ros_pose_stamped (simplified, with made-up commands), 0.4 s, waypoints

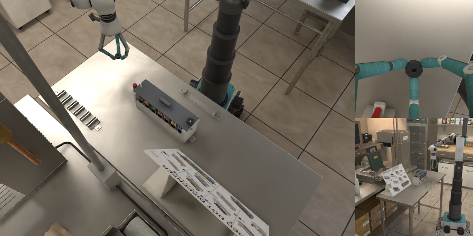R 347 -364 105, 0 0 -100, -84 55 0, 23, tips 0 -18 199, 16 9 199, -15 9 199. Base. Camera 964 184 998, -44 -19 -88, -42 91 1
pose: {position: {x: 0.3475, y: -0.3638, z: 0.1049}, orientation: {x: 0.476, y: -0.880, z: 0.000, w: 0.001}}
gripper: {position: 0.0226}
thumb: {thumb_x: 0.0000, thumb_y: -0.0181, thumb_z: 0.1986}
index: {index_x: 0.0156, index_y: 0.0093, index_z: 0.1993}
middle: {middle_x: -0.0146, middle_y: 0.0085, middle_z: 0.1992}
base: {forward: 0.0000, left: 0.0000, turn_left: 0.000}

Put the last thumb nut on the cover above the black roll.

pose: {position: {x: 0.3690, y: -0.3297, z: 0.1164}, orientation: {x: 0.795, y: -0.607, z: 0.000, w: 0.000}}
gripper: {position: 0.0076}
thumb: {thumb_x: 0.0000, thumb_y: -0.0117, thumb_z: 0.1967}
index: {index_x: 0.0063, index_y: 0.0038, index_z: 0.1959}
middle: {middle_x: -0.0048, middle_y: 0.0033, middle_z: 0.1960}
base: {forward: -0.0001, left: -0.0001, turn_left: 0.000}
